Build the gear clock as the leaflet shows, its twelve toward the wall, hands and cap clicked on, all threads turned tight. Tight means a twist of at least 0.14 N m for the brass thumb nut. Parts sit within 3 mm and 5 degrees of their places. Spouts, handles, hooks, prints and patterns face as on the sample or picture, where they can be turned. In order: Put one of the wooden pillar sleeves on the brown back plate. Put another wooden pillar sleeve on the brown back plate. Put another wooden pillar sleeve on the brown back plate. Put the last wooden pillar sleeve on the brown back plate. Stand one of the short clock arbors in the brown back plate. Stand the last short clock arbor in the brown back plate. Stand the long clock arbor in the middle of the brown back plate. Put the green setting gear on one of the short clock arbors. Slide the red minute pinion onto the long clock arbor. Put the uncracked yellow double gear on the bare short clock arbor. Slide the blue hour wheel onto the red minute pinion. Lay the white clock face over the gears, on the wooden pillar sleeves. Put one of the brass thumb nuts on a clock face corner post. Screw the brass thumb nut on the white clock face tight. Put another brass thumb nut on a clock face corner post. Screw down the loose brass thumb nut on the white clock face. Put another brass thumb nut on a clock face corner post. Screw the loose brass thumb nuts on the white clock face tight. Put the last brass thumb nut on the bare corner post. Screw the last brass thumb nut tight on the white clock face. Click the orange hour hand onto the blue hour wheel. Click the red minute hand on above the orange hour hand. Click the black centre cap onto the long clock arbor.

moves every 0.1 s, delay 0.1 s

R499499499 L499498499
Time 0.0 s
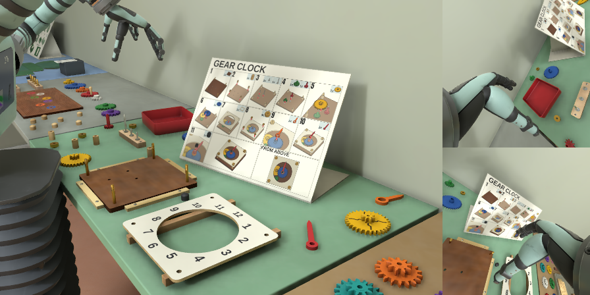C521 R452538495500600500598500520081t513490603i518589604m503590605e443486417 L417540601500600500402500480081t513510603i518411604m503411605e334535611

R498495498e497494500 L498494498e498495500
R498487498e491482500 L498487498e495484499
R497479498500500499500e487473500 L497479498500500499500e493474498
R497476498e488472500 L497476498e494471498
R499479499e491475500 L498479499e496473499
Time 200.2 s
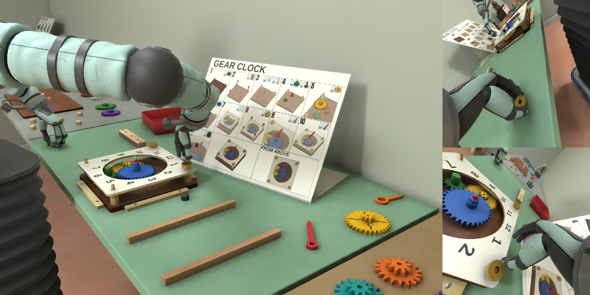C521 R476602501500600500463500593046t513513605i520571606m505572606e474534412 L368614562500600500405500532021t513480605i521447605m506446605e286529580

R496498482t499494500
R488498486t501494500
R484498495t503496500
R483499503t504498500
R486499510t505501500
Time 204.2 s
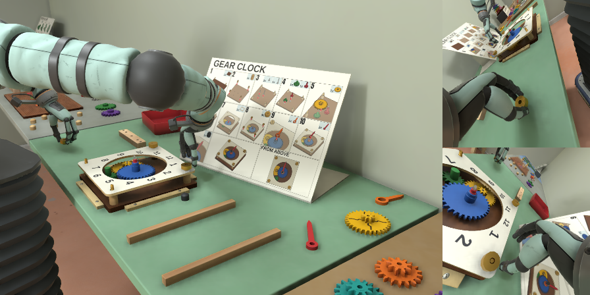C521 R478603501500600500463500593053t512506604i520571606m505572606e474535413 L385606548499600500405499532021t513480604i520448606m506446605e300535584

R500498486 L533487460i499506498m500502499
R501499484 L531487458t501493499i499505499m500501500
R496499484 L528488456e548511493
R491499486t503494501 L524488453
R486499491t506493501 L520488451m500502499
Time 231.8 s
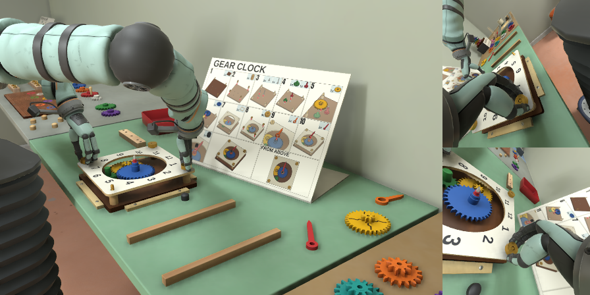C521 R477602490500600500499500600016t507525604i521553605m505554605e472524403 L412602502500600500424500566017t516476604i520446605m505448605e350542573

R499498501500516500500t512529487 L498499499500518500500
R499498501500511500500t514529487m500486494 L498499499500519500500
L498498499500518500500t497470487
Rt517529487 L497498499500511500500
Lt495470487m500512495
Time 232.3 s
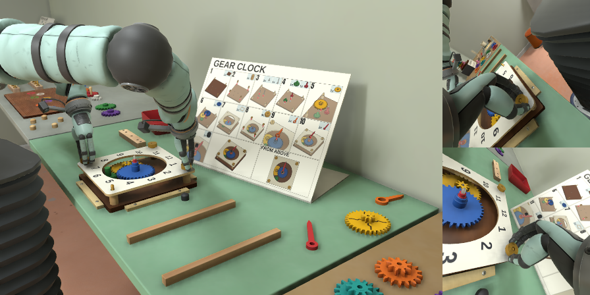C521 R477603490500600500514500599015t505525603i521552604m505554605e471524402 L412602502500600500447500585017t518477604i520446605m505448604e353537572

Rt518530486
Lt494470487
R499498500500502500500 L498499500500502500500
R499498500500507500500t519530486 L497499500500508500500
R499498500500512500500 L497498500500514500500t493470487
R499498500500515500500t518531485e500503500 L498499500500518500500
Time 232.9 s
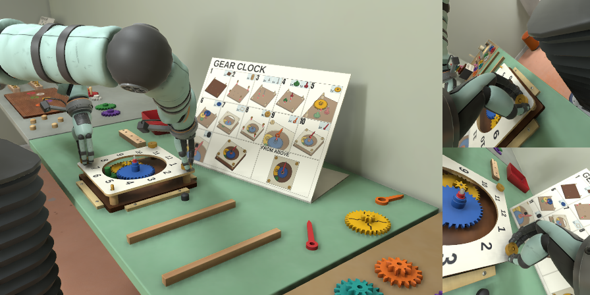C521 R477602490500600500520500598016t507524604i521552604m506554605e471525401 L412602502500600500454500589017t518476604i520446605m506447605e353537572

R500498501500516500500 L498499500500519500500
R500498501500516499500 L497498500500519500500t493471487
R500498500499516499500t520531485m499485493 L497498499500517500500
R500498501500516500500 L497498499500511500500
R499498501500515500500
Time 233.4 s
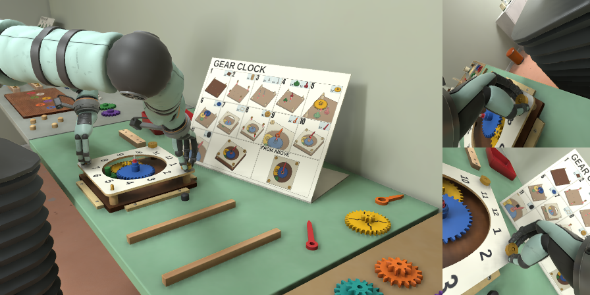C521 R477602490500600500546500589016t505525603i521552604m506554605e471528402 L412602501500600499483501599017t517476604i520446605m505448605e356540569

R498497500500510499500
Rt521529486 Lt492470487
R499498501
hold
Rt521528487i496487495 L498498500500500500500t491470486
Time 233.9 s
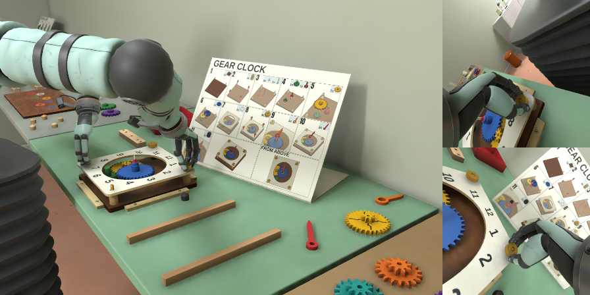C521 R477602490500600501555499583015t504525603i521551604m507553605e471529402 L412602501500600499485501599017t516477604i520446605m505448605e356540569

hold
hold
hold
L498499500500500500500
Lt490470486m499511495
L498498500
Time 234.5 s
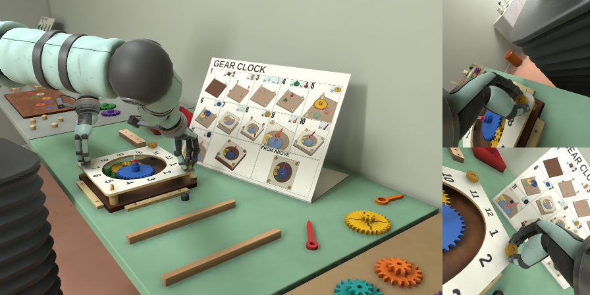C521 R477602490500600501555499583015t504525603i521551604m507553605e471529402 L412602501500600499483501599017t516477604i520446605m505448605e356540569

hold
Rt519528488 Lt492471487i498516494
R498498500t511513497i498494498m498493497 L498498500500502500500t495486496i499508498m500505498
R498499500t501500500i500501500m500500501 L498499500501503500500t501500500i500499500m501500500
Rt501499500m500501500 Lt500501500m500499500
Rt503499500i500503500m501502500 L497499500t498501500i500499500m500498500
R499499500499501501500t503498500i500503500m500502499 Lt497502500i500499500m500498500
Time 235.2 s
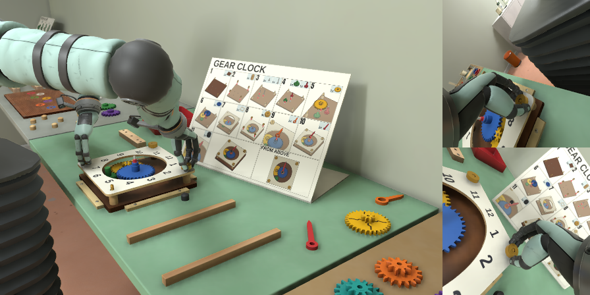C521 R477603490501600501555499583017t501523603i521552604m507555606e471530402 L412602502500600500485500599020t518478605i520444606m504447605e356540569

Rt503497500i500504500m500503499 L497499500500501500500t498503500i500497500m500496500
Rt508490501i500510501m500508500 Lt497509499i500492499m501488500
Rt511487502i500511501m499510501 Lt498508500i500492500m501485500
R499488499t509490502 L498489500t498505500i500494500m501491500
R500474498t504497501 L498475501m501497500
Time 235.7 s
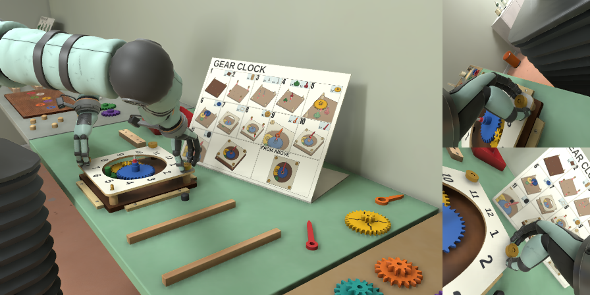C521 R477602490499600500556500583039t510512604i521563605m506564605e471528402 L412602502500600500486500599039t514486604i520436605m505434605e356539569

R502468495500497499500i499502500 L496470503500497500500t499500500m501501500
R505469492500492499500 L494472505500492500500t499500500
R506474491500488500500 L493479506500487500500
R506479491500484501500t501501500 L494487505500484500500
R507483490500482500500 L496491504500483500500
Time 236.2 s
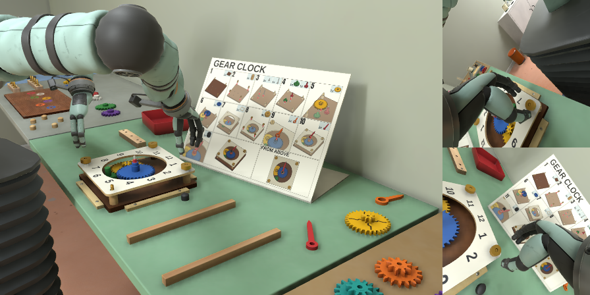C521 R480587487500600500544500590042t512511605i520566605m506566606e468514396 L410589504500600500471500596040t513487604i520434606m506434605e352529574

R509485489500482500500 L496492504500482500500
R508486489500483500500 L495491504500482500500
R506487491500482500500 L494492504500482500500e492482505
R506490492500485500500 L494491505500482500500
R506492492500491500500 L494491506500482500500
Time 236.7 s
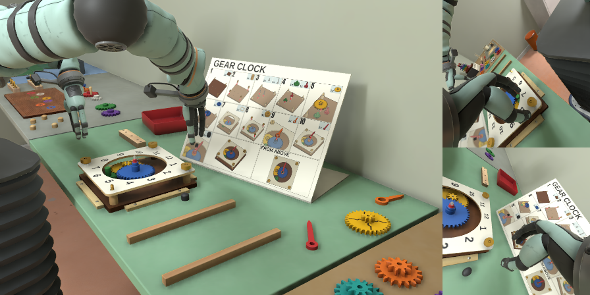C521 R485580481500600500512500599042t513512605i520566605m506566606e465508393 L408585506500600501440500580040t513487604i520434606m506434605e347520577

R504494494500496499500 L494492505499482500500
R501496497 L494493505499482500500
L494494504500482500500
L495494504500482500500
L496494503500482500500
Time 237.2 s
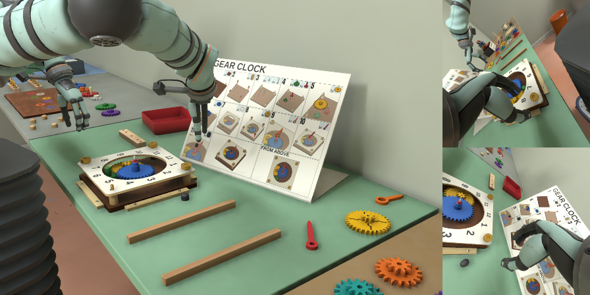C521 R487579479500600500506500600042t513512605i520566605m506566606e464507392 L405582509500600500416500555040t513487604i520434606m506434605e342519579

L496495503500482501500
L495495504500486500500
L493494506500491500500
L493495506500495500500
hold
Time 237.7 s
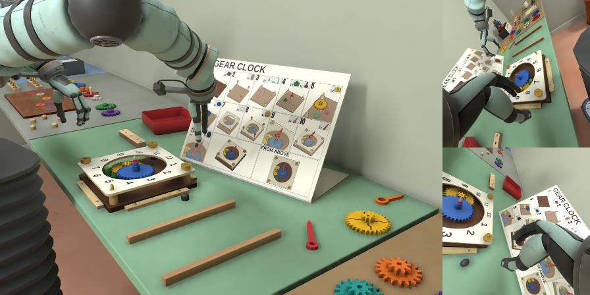C521 R487579479500600500506500600042t513512605i520566605m506566606e464507392 L403579511500600500405500533040t513487604i520434606m506434605e341518580

hold
hold
B500500499
B501497491
B504492478
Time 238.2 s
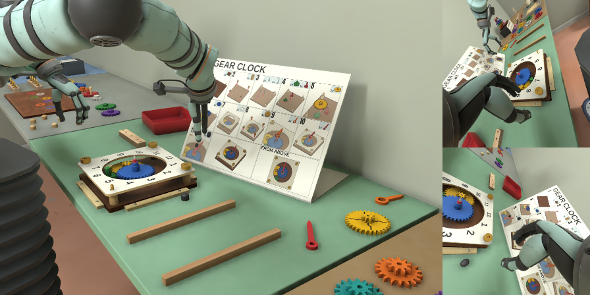C521 R487579479500600500507500600042t513512605i520566605m506566606e464507391 L403579512500600500405500532040t513487604i520434606m506434605e342518580

B506487464
B507483451
B508479441
B510476434
B510475430
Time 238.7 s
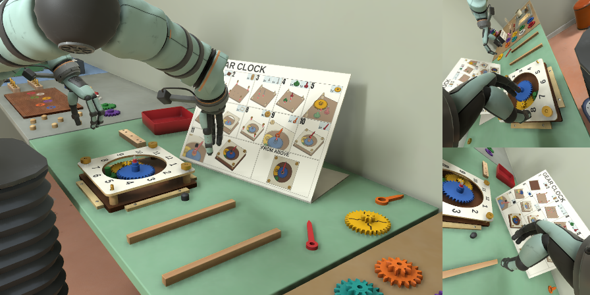C521 R497579451500600500524500597042t513512605i520566605m506566606e458507366 L420579498500600500412500548040t513487604i520434606m506434605e376518575

B510475429
R497498500 B509475432
B509477438
B508481447
B506485457
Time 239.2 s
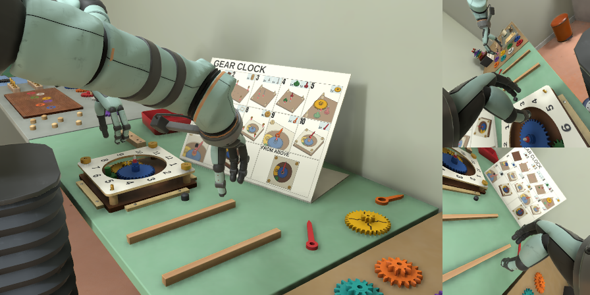C521 R503579410500600500546500589042t513512605i520566605m506566606e447507340 L440579474500600500426500567040t513487604i520434606m506434605e410518562

B504490470
B502495485
hold
hold
hold
